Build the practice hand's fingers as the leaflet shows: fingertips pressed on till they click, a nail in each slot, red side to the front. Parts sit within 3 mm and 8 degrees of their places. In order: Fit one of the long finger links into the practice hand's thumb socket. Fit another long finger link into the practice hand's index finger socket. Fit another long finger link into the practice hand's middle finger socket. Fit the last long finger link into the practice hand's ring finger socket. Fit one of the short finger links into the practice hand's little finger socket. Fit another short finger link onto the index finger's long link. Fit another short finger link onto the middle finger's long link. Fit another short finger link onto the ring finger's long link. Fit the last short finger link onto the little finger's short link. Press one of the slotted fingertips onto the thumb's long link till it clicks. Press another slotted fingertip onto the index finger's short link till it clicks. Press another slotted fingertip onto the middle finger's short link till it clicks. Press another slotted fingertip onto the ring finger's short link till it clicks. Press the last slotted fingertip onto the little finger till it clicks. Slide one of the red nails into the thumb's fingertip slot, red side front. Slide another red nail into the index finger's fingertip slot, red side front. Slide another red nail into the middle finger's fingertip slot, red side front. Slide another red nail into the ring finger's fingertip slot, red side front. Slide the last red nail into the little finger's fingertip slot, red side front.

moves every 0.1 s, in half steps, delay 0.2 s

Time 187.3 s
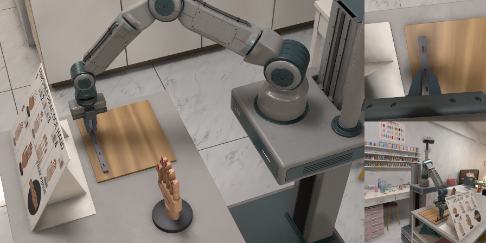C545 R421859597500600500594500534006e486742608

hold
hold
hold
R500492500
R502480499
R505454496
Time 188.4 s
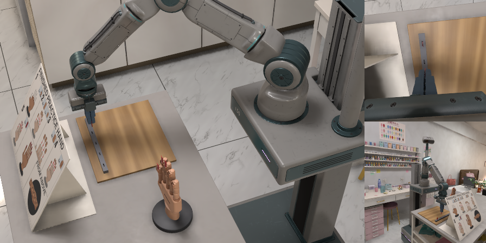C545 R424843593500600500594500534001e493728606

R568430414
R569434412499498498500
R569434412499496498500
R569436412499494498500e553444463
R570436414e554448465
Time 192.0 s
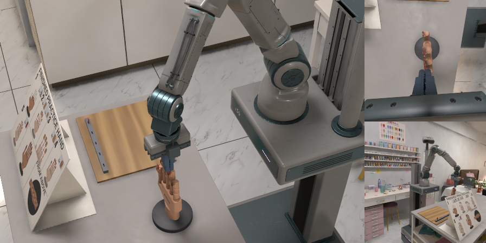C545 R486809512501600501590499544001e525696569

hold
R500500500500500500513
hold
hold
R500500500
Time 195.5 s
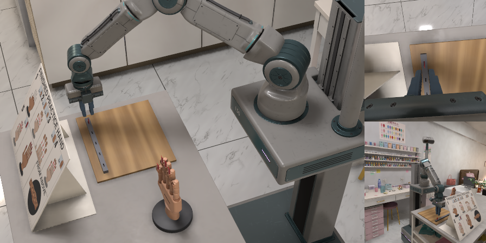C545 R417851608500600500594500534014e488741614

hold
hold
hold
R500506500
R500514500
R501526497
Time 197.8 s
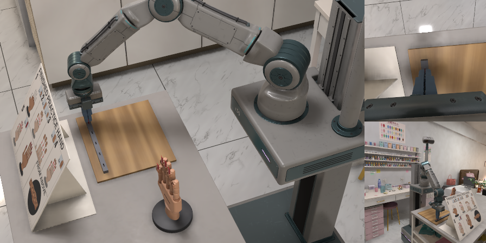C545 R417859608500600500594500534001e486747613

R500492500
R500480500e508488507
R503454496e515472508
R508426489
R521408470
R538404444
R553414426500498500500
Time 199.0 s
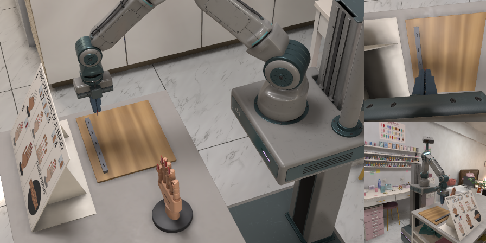C545 R432829586500600500594500535001e502716603

R569444403500496500500
R569444403499496498500
R569444403499496498500
R570444405499496498500
R571444404500496500500e551464462
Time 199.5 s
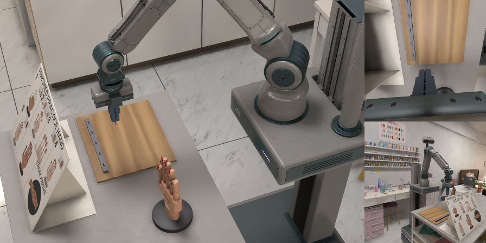C545 R448816564499600500593501537001e512704593

R571446402500496500500
R571452402499496498500
R573462398499496498500
R575474398
R576486395500496500500
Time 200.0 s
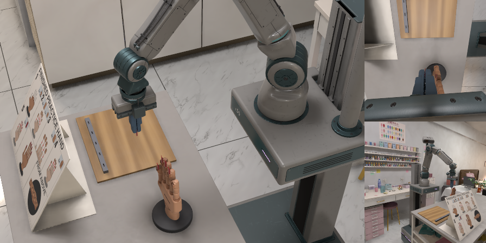C545 R466802540499600500591501540001e525695583

R571496397e505500464
R566504406499496498500
R552504428
R535502452
R519500475
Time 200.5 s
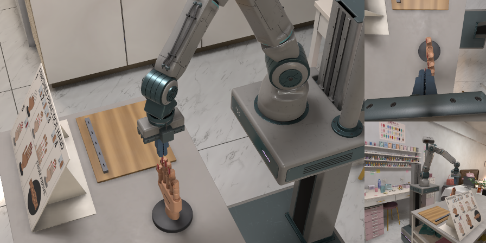C545 R485799512500600500590500544001e529693571

R508500489
R503500496
R501500497
hold
hold
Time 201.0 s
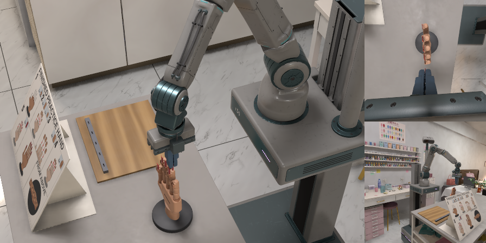C545 R489799507500600500590500544001e530693569

hold
R498512501
R498526501
R498544501502500499500
R498556501
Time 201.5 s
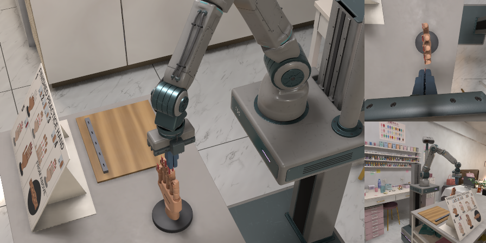C545 R489801507500600500590500544001e529694569

R500552500
R500540500
R503524501
R503514501
R500508500
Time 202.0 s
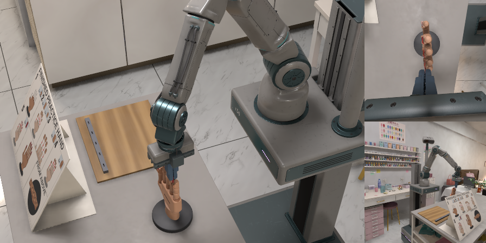C545 R489812507501600501590499544001e523697566

R498508501
R498510501
R500512500
hold
R500504500
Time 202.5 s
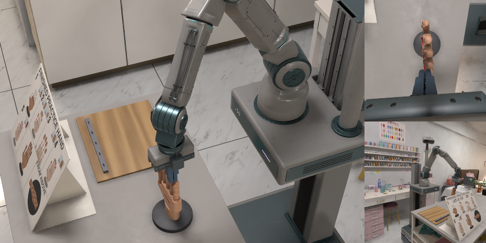C545 R489815507500600501590499543001e521699564

hold
hold
R500502500500500500539
hold
hold
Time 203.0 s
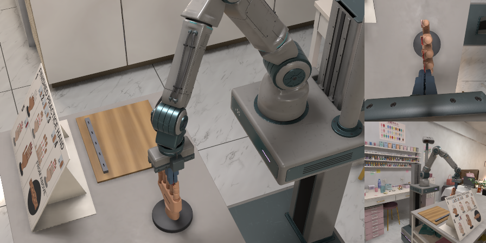C545 R489815507500600501590499543003e521699564

hold
hold
R501490502e501496511
R501476502498500501500
R504456505
R511440510
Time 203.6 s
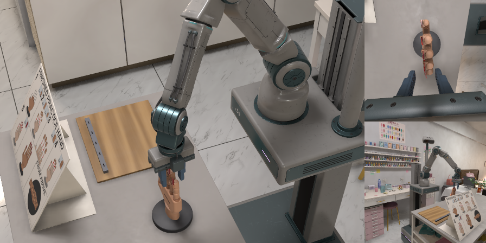C545 R489815507500600501590499544040e521699565

R522434518
R532438529
R538450537
R545460543
R540472536
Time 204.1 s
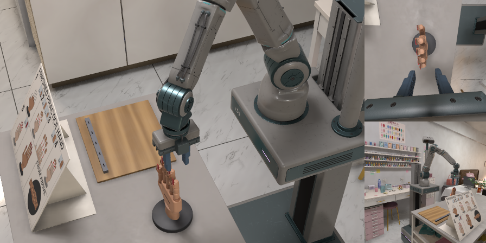C545 R493801511500600500590500544040e532692571

R530482526
R516492515
R507496510
hold
hold
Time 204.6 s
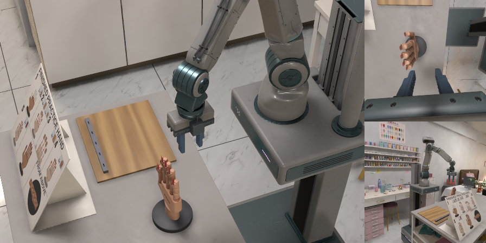C545 R501795518500600500590500543040e548686575

R500500500
hold
hold
hold
hold
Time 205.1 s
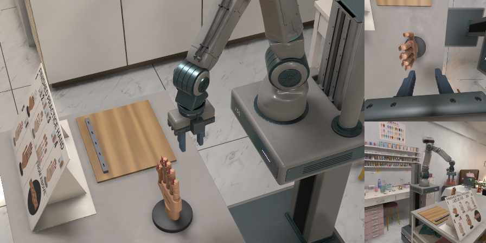C545 R502794519500600500590500543040e548686575

hold
hold
hold
hold
hold
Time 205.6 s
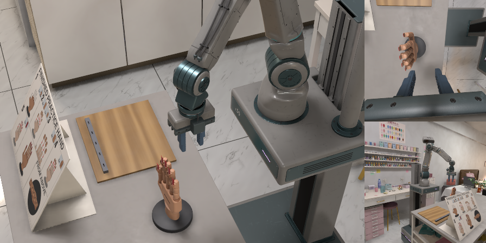C545 R502794519500600500590500543040e548686575

done
